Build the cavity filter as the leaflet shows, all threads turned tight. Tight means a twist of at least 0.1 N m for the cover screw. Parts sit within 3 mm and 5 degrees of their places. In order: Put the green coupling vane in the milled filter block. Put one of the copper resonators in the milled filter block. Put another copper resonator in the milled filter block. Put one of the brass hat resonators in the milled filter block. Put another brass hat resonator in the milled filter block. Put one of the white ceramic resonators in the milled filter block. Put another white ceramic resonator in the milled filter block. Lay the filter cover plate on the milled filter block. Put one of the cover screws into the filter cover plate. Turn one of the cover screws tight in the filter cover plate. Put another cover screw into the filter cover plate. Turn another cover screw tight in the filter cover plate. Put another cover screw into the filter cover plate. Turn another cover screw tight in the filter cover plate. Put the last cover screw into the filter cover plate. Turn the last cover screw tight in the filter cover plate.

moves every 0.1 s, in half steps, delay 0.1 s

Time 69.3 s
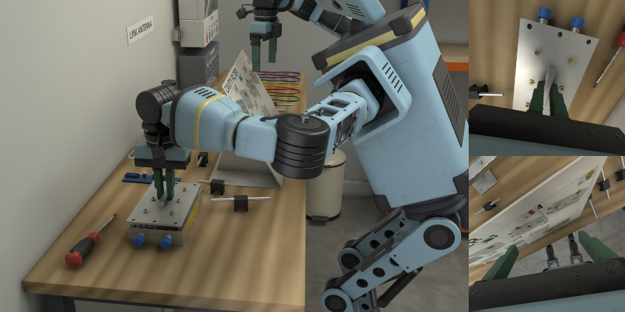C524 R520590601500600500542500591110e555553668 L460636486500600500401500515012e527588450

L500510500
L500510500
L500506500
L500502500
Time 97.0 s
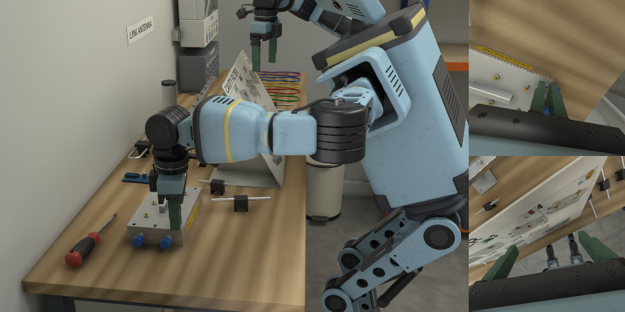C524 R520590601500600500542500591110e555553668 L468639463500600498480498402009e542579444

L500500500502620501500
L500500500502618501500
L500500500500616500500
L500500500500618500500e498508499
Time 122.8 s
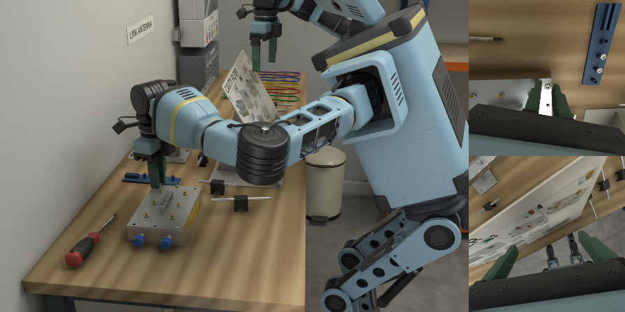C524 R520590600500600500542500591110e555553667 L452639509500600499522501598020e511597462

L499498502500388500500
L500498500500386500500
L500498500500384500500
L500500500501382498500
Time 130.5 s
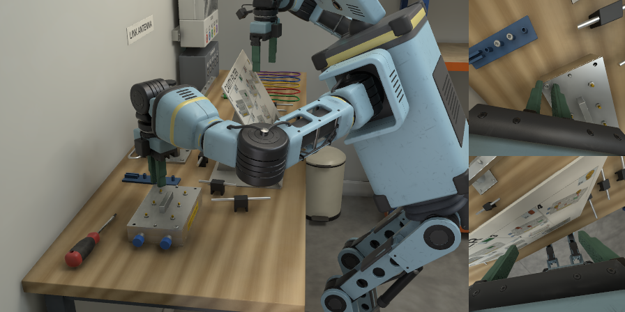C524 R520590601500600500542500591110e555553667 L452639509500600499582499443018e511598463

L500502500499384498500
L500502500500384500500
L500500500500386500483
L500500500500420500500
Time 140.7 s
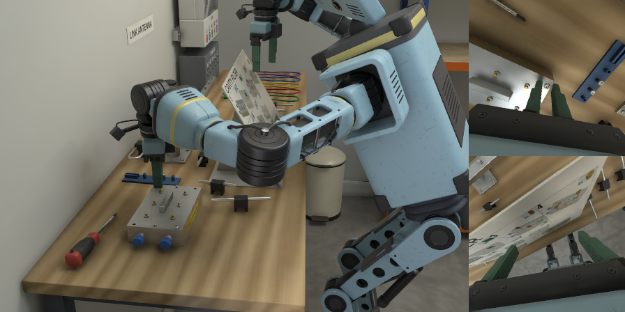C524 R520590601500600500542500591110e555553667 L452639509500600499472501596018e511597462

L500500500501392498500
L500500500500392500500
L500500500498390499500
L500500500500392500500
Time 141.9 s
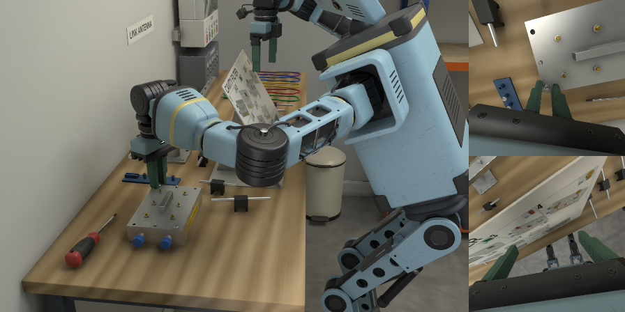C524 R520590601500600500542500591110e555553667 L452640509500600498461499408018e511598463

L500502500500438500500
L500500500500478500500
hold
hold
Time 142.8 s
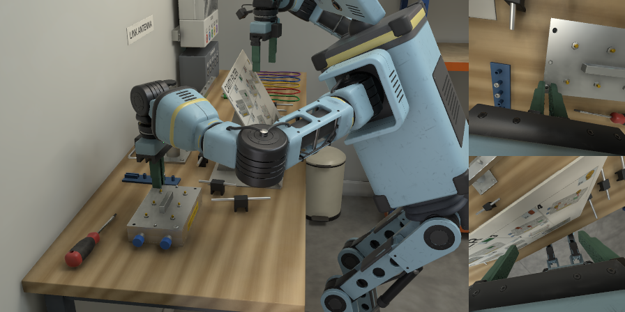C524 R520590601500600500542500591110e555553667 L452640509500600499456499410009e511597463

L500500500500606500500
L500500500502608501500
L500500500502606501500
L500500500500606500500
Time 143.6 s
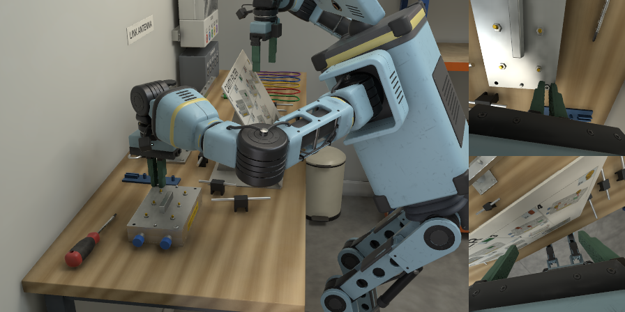C524 R520590601500600500542500591110e555553667 L452640509500600499413501549009e511598463

L500500500500576500500e503492497
L500500500500484500500
hold
hold
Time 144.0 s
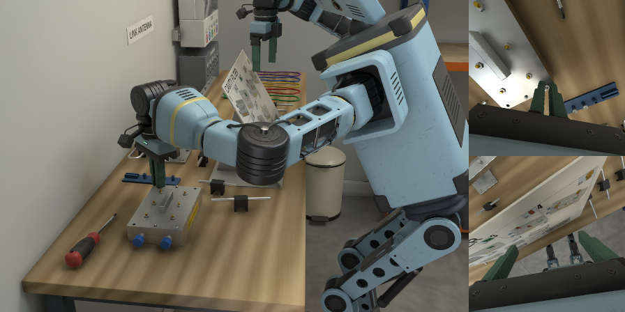C524 R520590601500600500542500591110e555553667 L452640509500600499425501567009e511597462

hold
hold
L500504500500498500510
L500506500500498500509
L500506500
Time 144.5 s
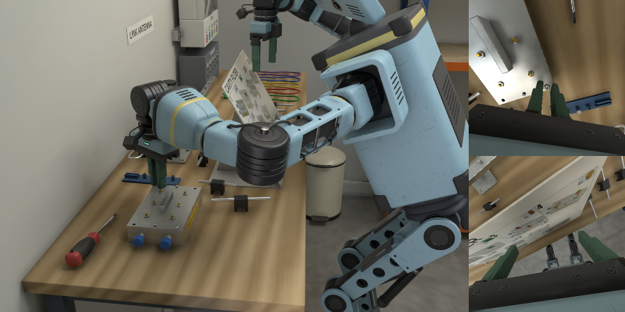C524 R520590601500600500542500591110e555553667 L452640509500600499425500566019e511597462

L500506500500500500481
hold
hold
L500506500
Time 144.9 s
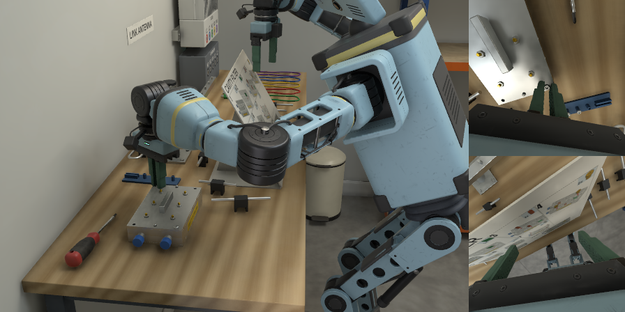C524 R520590601500600500542500591110e555553667 L452640509500600499425500566010e511597462

L500506500500508500500
L500506500500550500500
L500506500500594500500
L500506500500614500500
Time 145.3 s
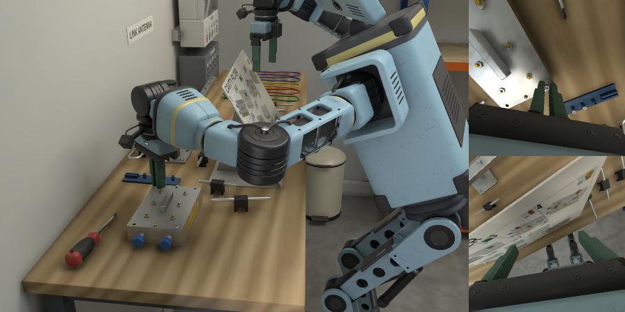C524 R520590601500600500542500591110e555553667 L452640509500600499462501592010e511597462

L500506500500612500500
L500506500500572500500
L498506499500528500500
hold
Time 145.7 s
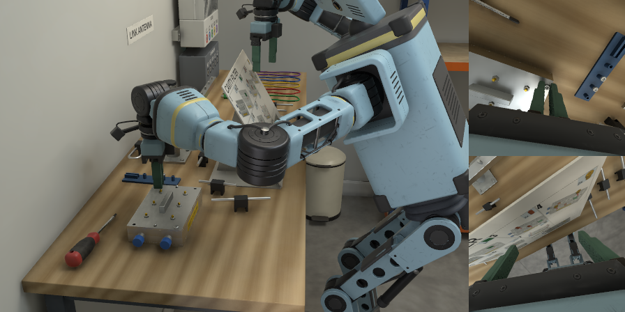C524 R520590601500600500542500591110e555553667 L452640509500600499503501600010e511597462

hold
L498502499500500500500
hold
hold
hold
L500500500
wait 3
L500500500500500500510
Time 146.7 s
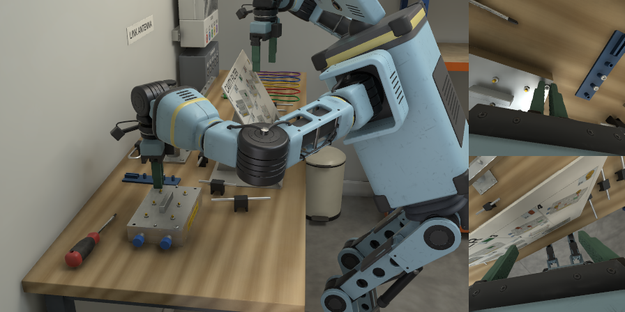C524 R520590601500600500542500591110e555553667 L452640509500600499504501600010e511597462

L500500500500500500509
hold
L500494500
L498484499
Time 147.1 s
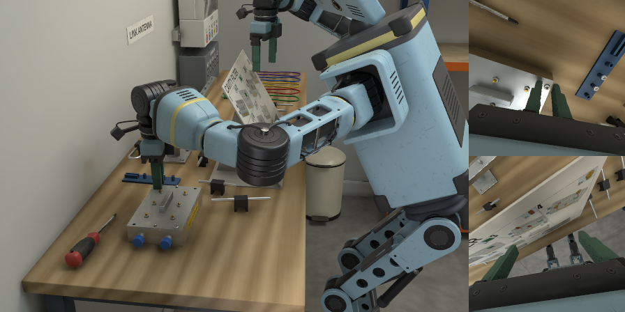C524 R520590601500600500542500591110e555553667 L452639509500600499503501600019e511597462

L498466508
L500448521
L500456544500496500500
L496486572500490500505
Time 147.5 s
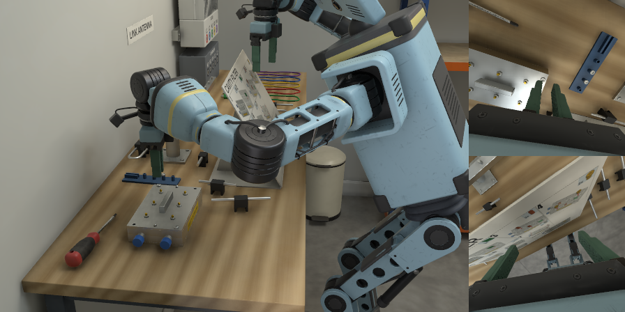C524 R520590600500600500542500591110e555553667 L452631514500600499502501600019e508597466

L495508586500488500500
L496512584500488500500
L497510568502490501500
L497508545502492501500
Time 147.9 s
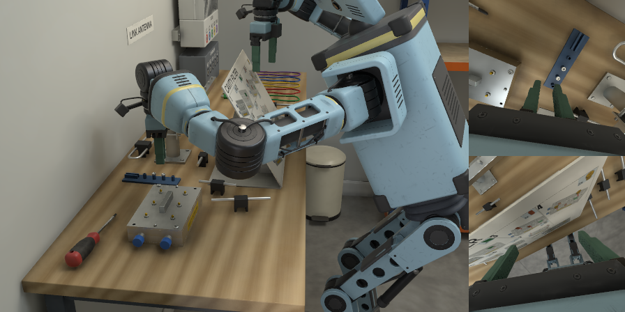C524 R520590601500600500542500591110e555553667 L451633532500600500493500600024e500600477

L499504525
hold
hold
L501504498
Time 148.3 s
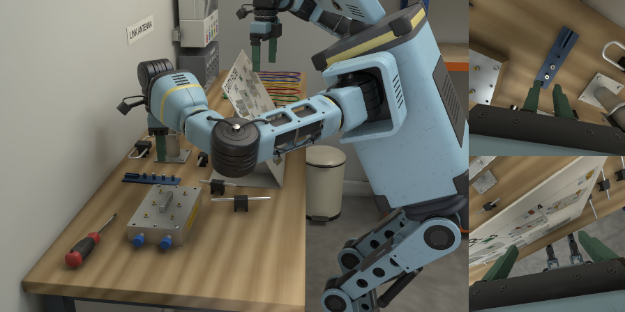C524 R520590601500600500542500591110e555553667 L451633535500600500492500600024e498601479

L500512500
L499522502
L501534502501500498500
L501542502
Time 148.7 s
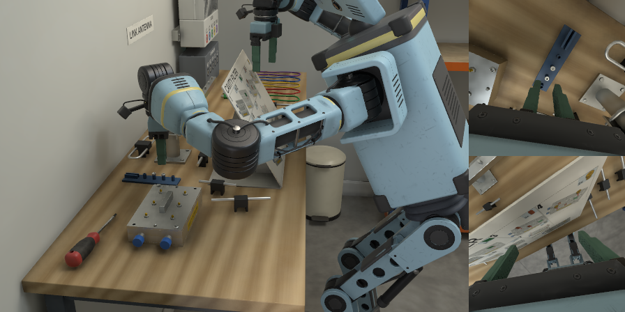C524 R520590601500600500542500591110e555553667 L451638535500600500492500600024e499602479

L499538502
L500528500500502500500
L500522500
L500518500
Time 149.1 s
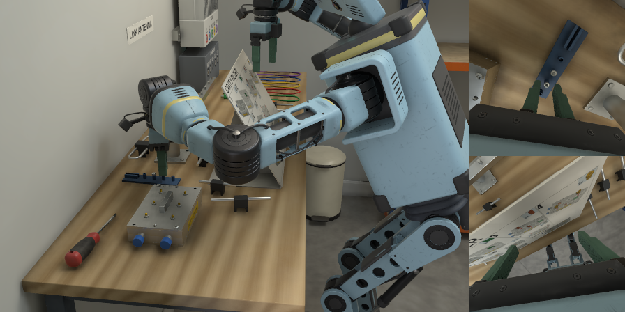C524 R520590601500600500542500591110e555553667 L451645535501600500493500600024e500604478

L500510500
hold
hold
L500500500500500500477
hold
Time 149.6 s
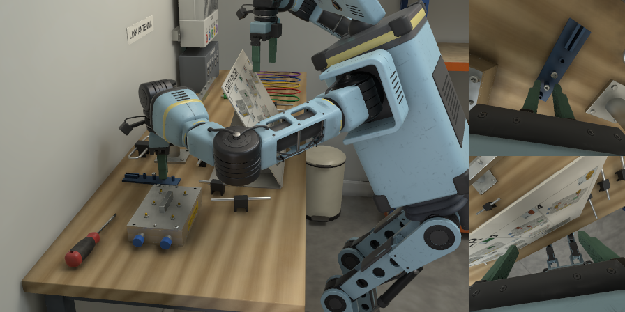C524 R520590601500600500542500591110e555553667 L451646535501600500493500600020e500605478

hold
hold
hold
hold
L499484502
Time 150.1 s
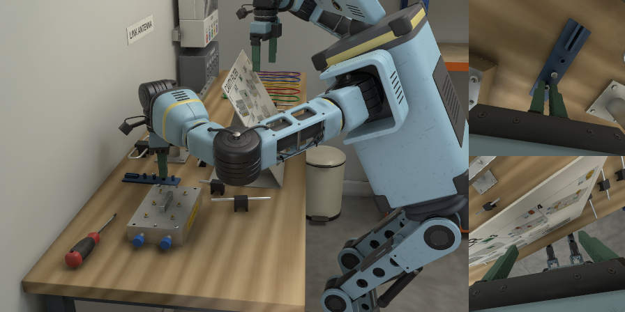C524 R520590601500600500542500591110e555553667 L451646535501600500493500600010e500605478

L501462498
L499436483
L497424468500494500500
L497446460500468500500
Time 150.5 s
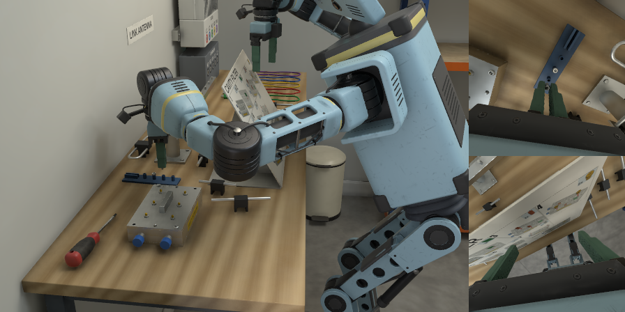C524 R520590601500600500542500591110e555553667 L451634532500600500491500600010e499601477

L498478451498438499500
L494496434498422499500
L490500414500416500500
L492500406500416500500
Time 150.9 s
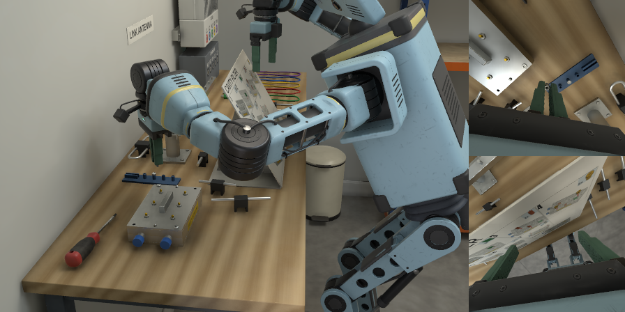C524 R520590601500600500542500591110e555553667 L449631517500600500440500580010e505598470

L493500404501414498500
L491500403500414500500
L492502406498414499500
L492502406498414499500
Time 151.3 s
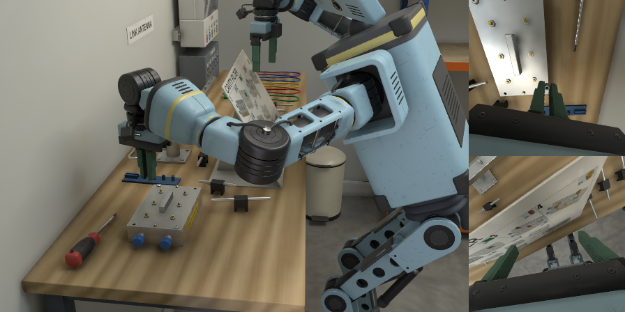C524 R520590601500600500542500591110e555553667 L448631496500600499404500527010e513596461

L492500406500414500500
L490500405500414500500
L492502408500416500500
L494504427498430499500
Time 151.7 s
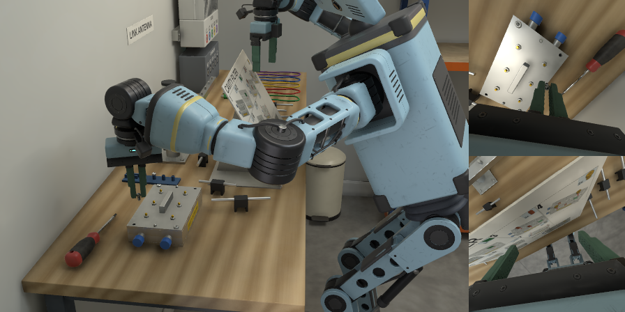C524 R520590601500600500542500591110e555553667 L446631475500600500407500463010e518593456

L496506449498446499500
L496518470500470500500
L497528482500490500500
L498520491
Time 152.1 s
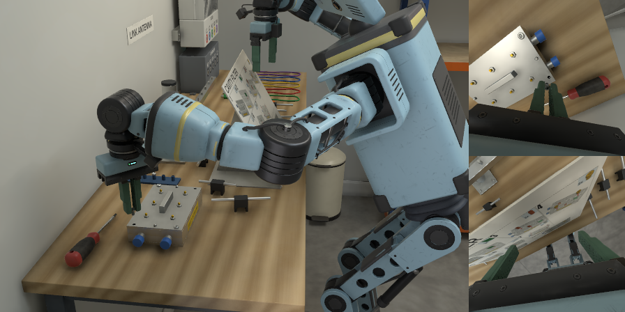C524 R520590601500600500542500591110e555553667 L445635467500600499420500440010e520593455

L501506498
hold
hold
hold
L502504499
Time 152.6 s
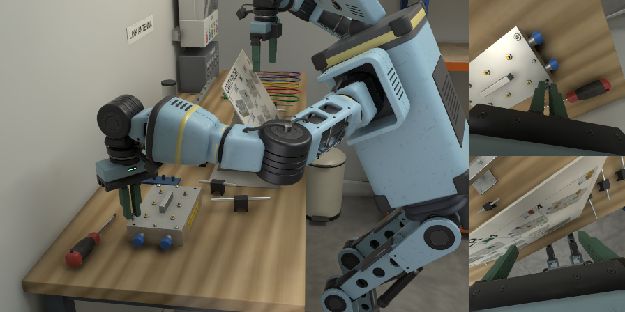C524 R520590601500600500542500591110e555553667 L445635467500600499420500441010e520593455

L503508497
L503510497
L502510499
L500512500
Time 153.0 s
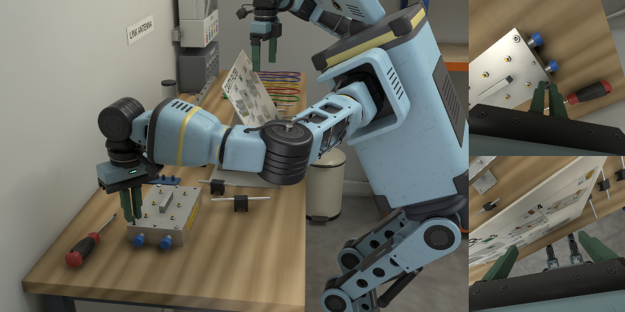C524 R520590601500600500542500591110e555553667 L446637466500600499420500441010e521593454

L500512500
L500512500
L500508500
L500500500
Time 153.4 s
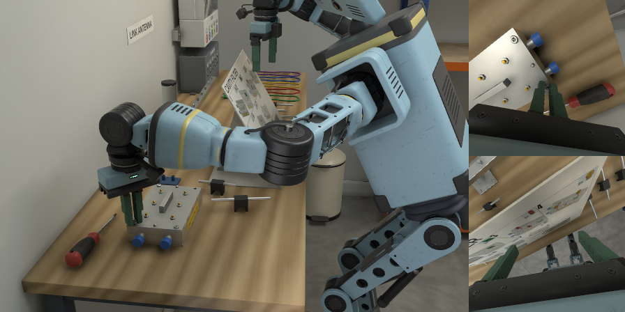C524 R520590601500600500542500591110e555553667 L446639466500600499420499441010e521593454

hold
hold
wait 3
L500500500500550500500
L500500500500598500500
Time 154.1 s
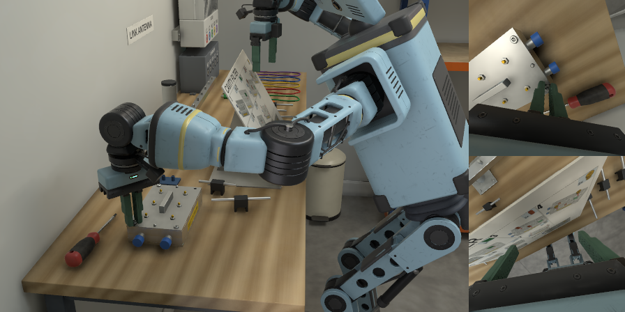C524 R520590601500600500542500591110e555553667 L446639466500600499412500453010e521593454

L500500500500616500500
L500500500500618500500
L500500500499618502500
L500500500499618502500
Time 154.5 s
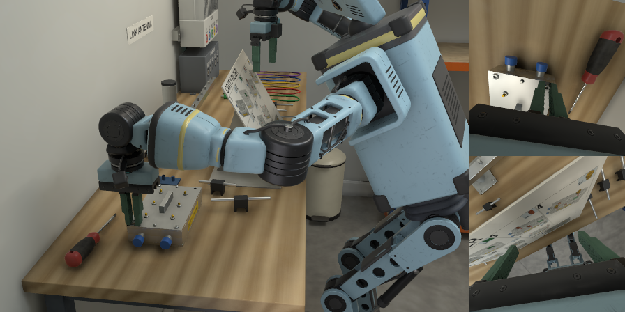C524 R520590601500600500542500591110e555553667 L446639466500600499408501538010e521593454

L500500500500618500500
L500500500500618500500
L498500499500616500500
L498500499500602500510
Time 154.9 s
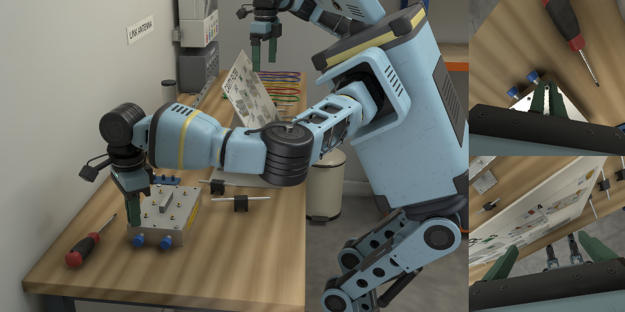C524 R520590601500600500542500591110e555553667 L446639466501600498480502598011e521593454

L498498499500520500508
L500498500500432500500
L500496500500390500500
L500496500500382500500
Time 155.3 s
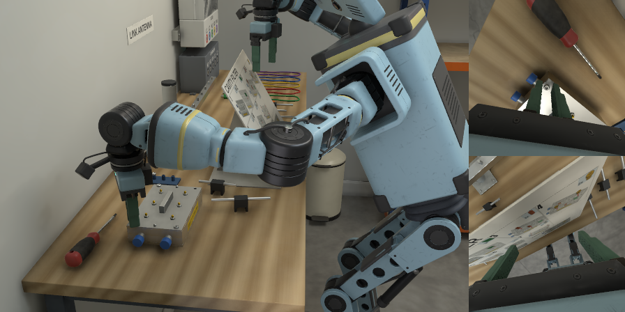C524 R520590601500600500542500591110e555553667 L446638466501600498438502578018e521593454

L499498502500382500500
L500500500500380500500
L500500500500380500500
L500500500500382500500
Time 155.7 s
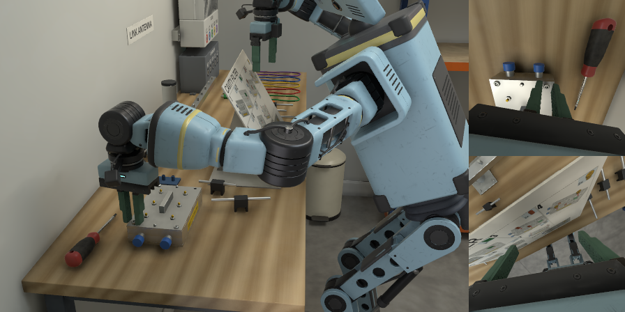C524 R520590601500600500542500591110e555553667 L446638466500600498401500511018e521594454

L500500500500384500500
L500500500500382500500e503494497
L500500500500384500500
L500498500500386500500
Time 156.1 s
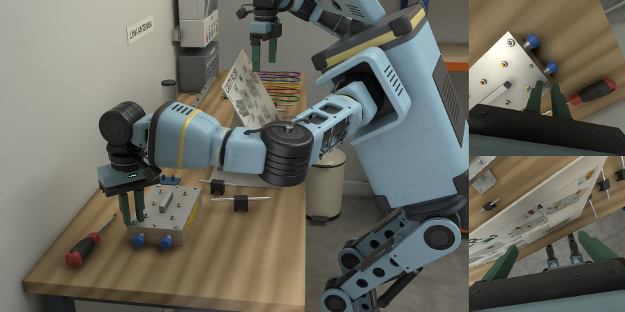C524 R520590601500600500542500591110e555553667 L446638466500600498436499423018e521593454

L500500500500388500500
L500500500500386500500
L500500500500386500500
L500500500500384500500
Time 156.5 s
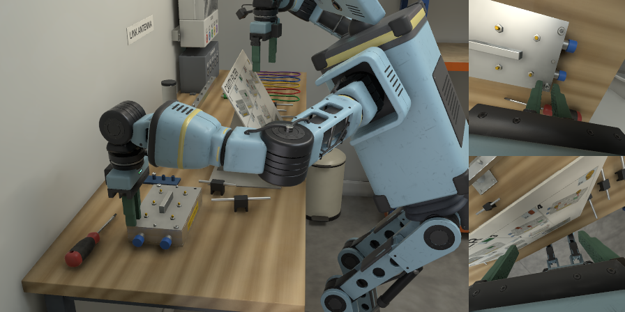C524 R520590601500600500542500591110e555553667 L446638466500600498505498400018e521593454

L500500500500382500500
L500500500500384500500
L500500500500382500500
L500500500502382501500
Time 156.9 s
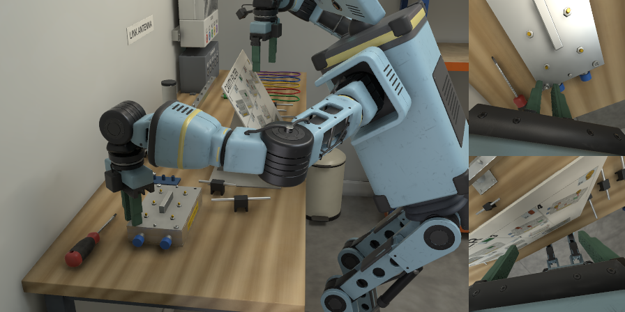C524 R520590601500600500542500591110e555553667 L446638466500600498581499441018e521593454

L500500500502380501500
L500500500501382498500
L500502500501382498500
L500504500500382500500e501496498
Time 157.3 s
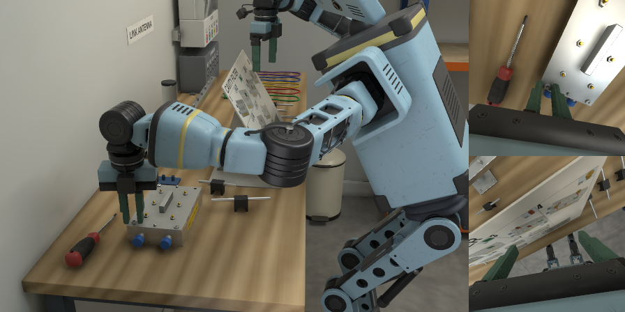C524 R520590601500600500542500591110e555553667 L446638466500600498596500527018e521594454

L500504500500382500500
L500502500501386498500
L502506501501424498500
L500510500500468500500
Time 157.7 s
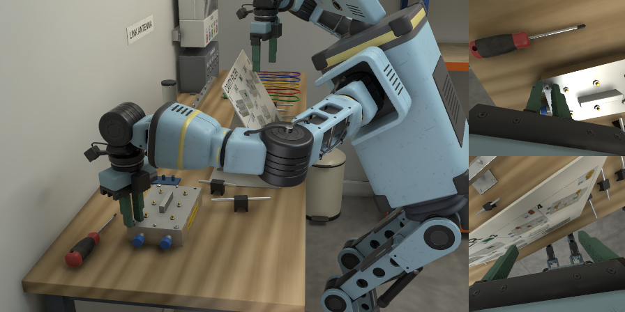C524 R520590601500600500542500591110e555553667 L446639466501600498551501586018e521593454

L500508500
hold
hold
L500498500
L500494500
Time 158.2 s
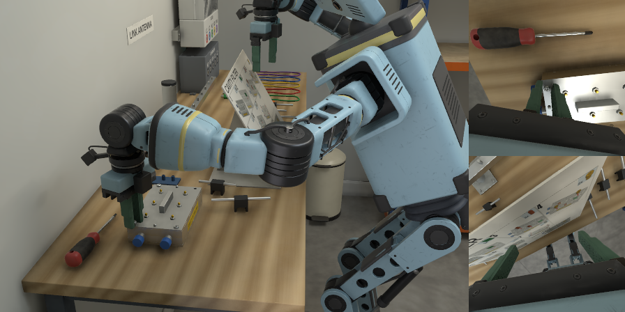C524 R520590601500600500542500591110e555553667 L446640466500600498548501588018e521593454

L500492500
L500496500500502500483
hold
L500500500500500500500
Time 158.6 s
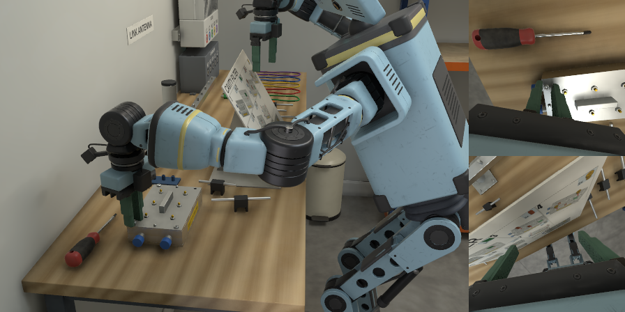C524 R520590601500600500542500591110e555553667 L446639466500600498549501587010e521593454

hold
L500500500500508500500
L500500500500546500500
L500500500500588500500
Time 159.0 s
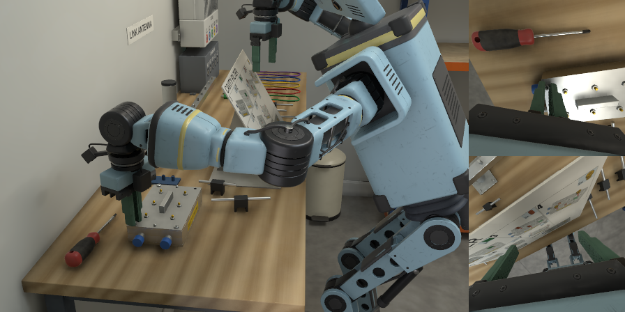C524 R520590601500600500542500591110e555553667 L446639466500600498561501579009e521593454

L500500500500606500500
L500500500500610500500
L500500500500610500500
L500500500499608502500
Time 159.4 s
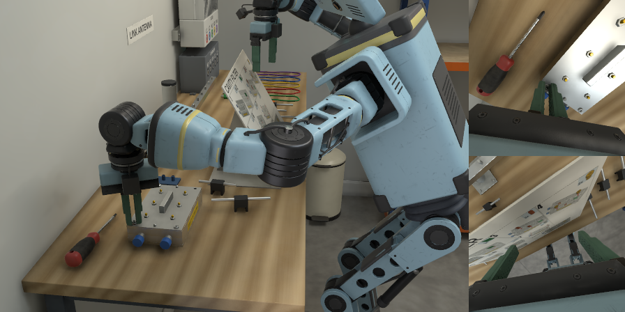C524 R520590601500600500542500591110e555553667 L446639466501600498600500510009e521594454

L500500500499610502500
L500500500500610500500
L500500500500612500500
L500500500500612500500
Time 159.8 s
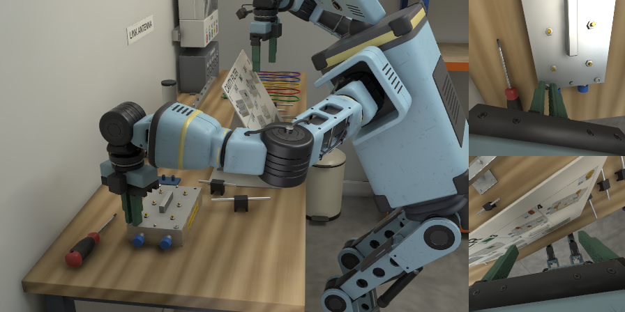C524 R520590601500600500542500591110e555553667 L446639466500600498574499433009e521594454

L500500500500610500500e499492498
L500500500502610501500
L500500500502610501500
L500500500500610500500
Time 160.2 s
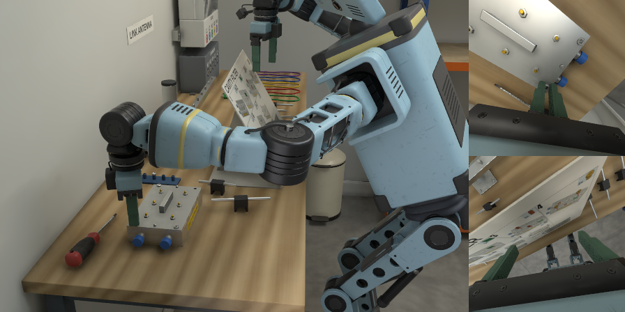C524 R520590601500600500542500591110e555553667 L446639466500600499500499400009e521593454

L499500502499610502500
L499500502499610502500
L499500502500610500500
L499500502500612500500
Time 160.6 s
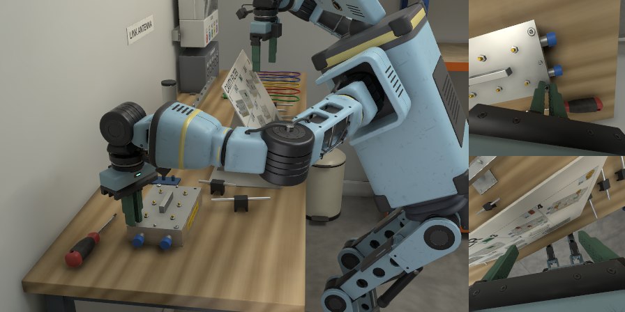C524 R520590600500600500542500591110e555553667 L446639466500600498419499441009e521593454

L499500502500612500500
L499500502500610500500
L499500502500610500500
L499500502500610500500
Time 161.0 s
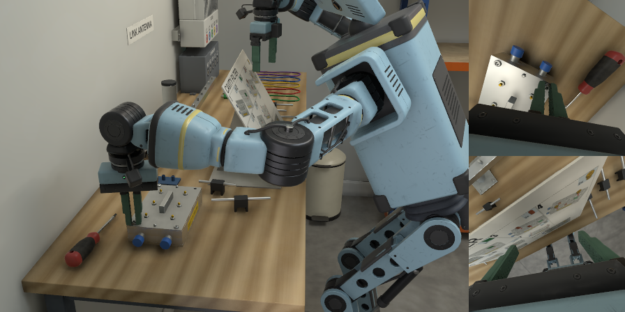C524 R520590600500600500542500591110e555553667 L446639466500600498401500510009e521593454

L499500502502610501500
L499500502502610501500
L499500502500610500500
L499500502500610500500
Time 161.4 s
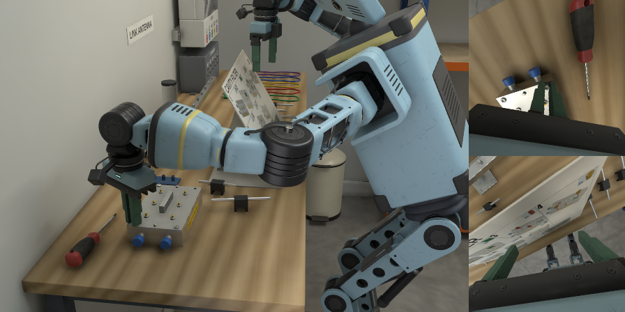C524 R520590600500600500542500591110e555553667 L446639466501600498441502581009e521593454

L499500502500610500500
L500500500500596500510
L500498500500516500509
L500498500500428500500
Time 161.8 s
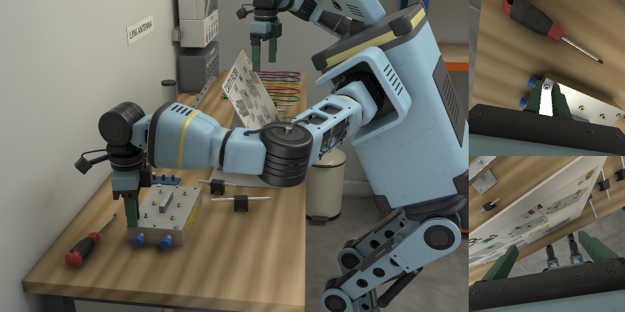C524 R520590601500600500542500591110e555553667 L446639466501600498490502599018e520594454

L500496500500390500500
L500496500500382500500
L500498500500382500500e503494497
L500500500500380500500
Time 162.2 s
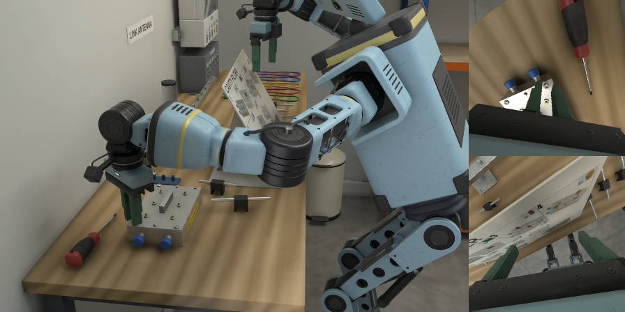C524 R520590601500600500542500591110e555553667 L446638466501600498418501557018e521593454

L500498500500382500500
L500500500500384500500
L500502500500384500500
L500500500500382500500
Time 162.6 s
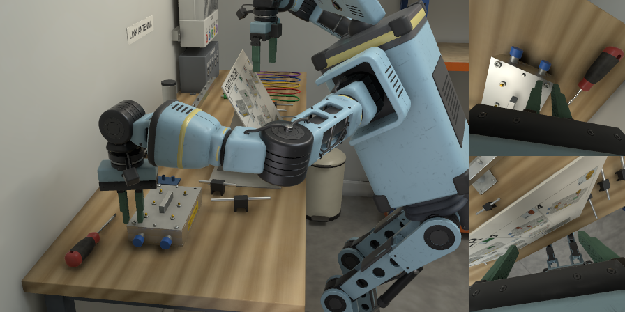C524 R520590601500600500542500591110e555553667 L446638466500600498404500472018e521593454

L500500500500382500500
L500500500500382500500
L500500500500384500500
L500500500500386500500
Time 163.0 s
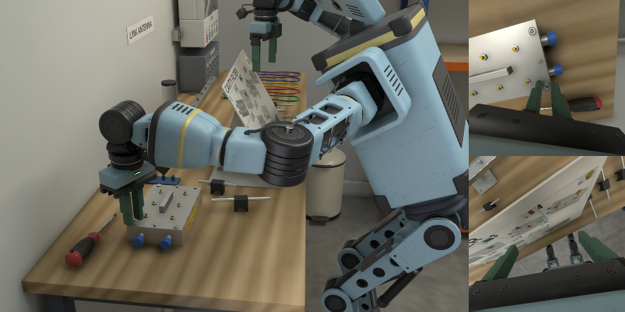C524 R520590601500600500542500591110e555553667 L446638466500600498461498408018e521593454

L500500500500386500500
L500500500500384500500
L500500500500382500500
L500500500500382500500
